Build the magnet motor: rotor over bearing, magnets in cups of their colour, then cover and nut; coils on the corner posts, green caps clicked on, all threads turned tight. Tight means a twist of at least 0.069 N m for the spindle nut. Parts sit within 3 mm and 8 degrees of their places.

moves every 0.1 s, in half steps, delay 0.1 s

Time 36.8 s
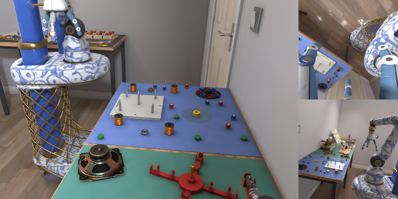C526 R408547498500600501493499600142t500418647i571541647m429541647e369475567

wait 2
Re500492500
R500502500e502484499
Re502478496
Re502472496
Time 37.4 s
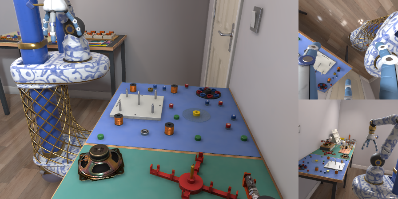C526 R408547498500600501493499600142t500418647i571541647m429541647e369472567

Re504466495
Re505462494
Re505460494
R500500500e507458493
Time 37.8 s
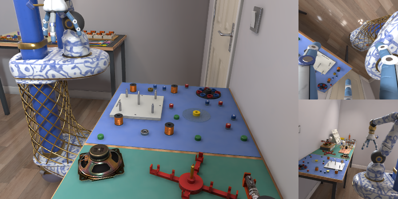C526 R408547498500600501493499600142t500418647i571541647m429541647e370464566

Re509456492
Re510458490
R499498498e510460490
Re510464493
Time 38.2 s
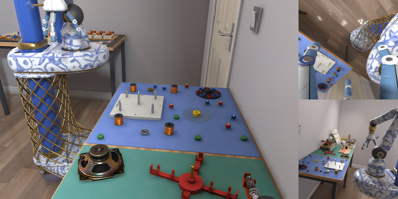C526 R408547498500600501493499600142t500418647i571541647m429541647e373454563

R500498500e508470494
Re505478494
R500498500
Re502492499
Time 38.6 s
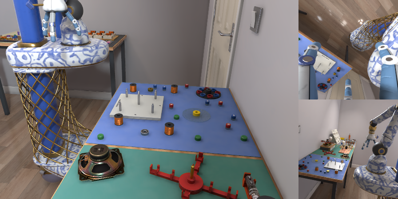C526 R408547498500600501493499600142t500418647i571541647m429541647e374449562

hold
hold
hold
hold
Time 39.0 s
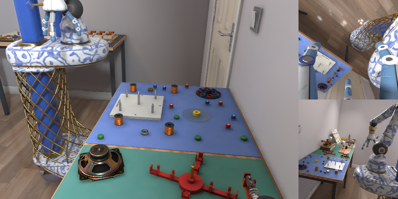C526 R408547498500600501493499600142t500418647i571541647m429541647e374449562

B500498500
B501494499
B503487497
B505480495
B506473494
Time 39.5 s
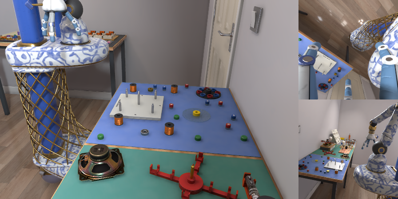C526 R409547494500600501494499600142t500418647i571541647m429541647e376449557

B507467493
B509462491
B510457490
B511452489
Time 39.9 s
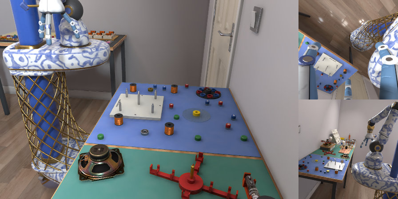C526 R411547478500600501496499600142t500418647i571541647m429541647e380449541

B511448489
B512445488
B512443487
B512441487
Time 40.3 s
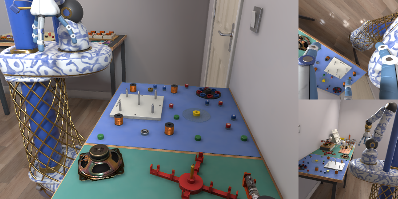C526 R414547454500600501500499600142t500418647i571541647m429541647e386449517

B513441487
B513441487
B513442487
B512444487
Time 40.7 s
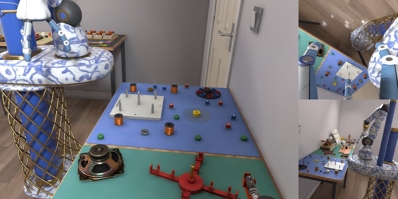C526 R417547427500600501504499600142t500418647i571541647m429541647e391449491

B511447488
B511450489
B510454490
B509459491
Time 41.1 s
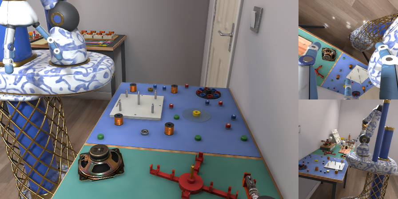C526 R418547403500600501508499600142t500418647i571541647m429541647e394449469

B508464492
B507470493
B505476494
B504483496
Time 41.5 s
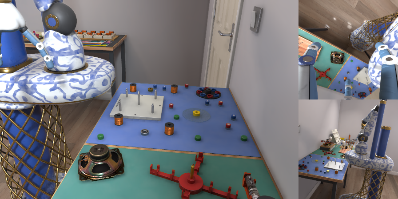C526 R418547387500600501510499599142t500418647i571541647m429541647e396449455

B503490498
hold
hold
hold
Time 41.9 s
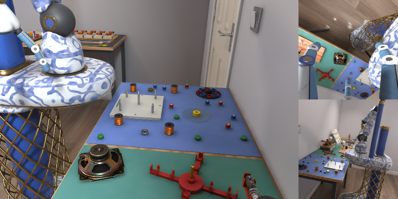C526 R418547383500600501511499599142t500418647i571541647m429541647e396449453

hold
hold
E510505
E535519
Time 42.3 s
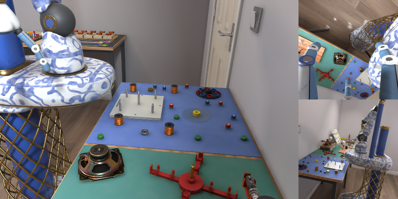C526 R418547383500600501511499599142t500418647i571541647m429541647e396449453

E568537
E598553
E615561
E613560
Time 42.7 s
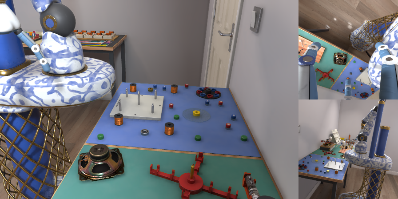C526 R418547383500600501511499599142t500418647i571541647m429541647e396449453

E593550
E559532
hold
hold
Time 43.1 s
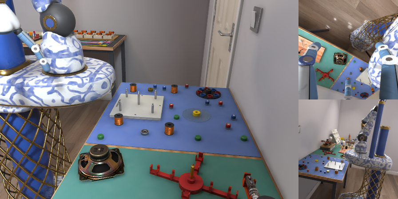C526 R418547383500600501511499599142t500418647i571541647m429541647e396449453

hold
hold
hold
hold
R519512511500512500500t500502500i498499500m502499500
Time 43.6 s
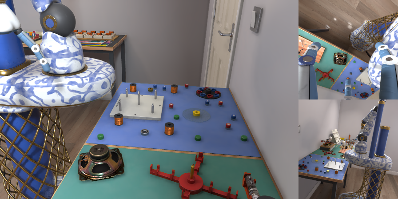C526 R418547383500600501511499599142t500418647i571541647m429541647e396449453

R542528523498522500500t500508500i493496500m507496500
R560542532498526500500t500512500i490494500m510494500
R570552536500528500500t500511500i491495500m509495500
R576558529500526500500t500509500i491495500m509495500
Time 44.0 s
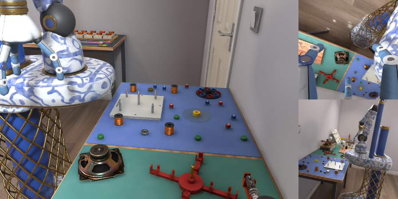C526 R430556390500600500530500596125t500429647i561535647m439535647e406446451

R582560521500526498500t500506500i491495500m509495500
R582558521500526498500t500505500i491495500m509495500
R580556523498526500500t500505500i491495500m509495500
R578556529498528498500t500506500i491495500m509495500
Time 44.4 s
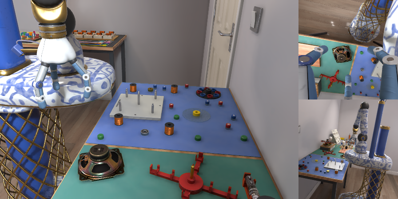C526 R449568395499600500548501588105t500437647i551530647m449530647e441445449

R574556535500528496500t500507500i491494500m509495500
R573556541500526498500t500508500i490494500m510494500
R573556549500526498500t500508500i490494500m510494500
R568556554500526496500t500508500i490494500m510494500
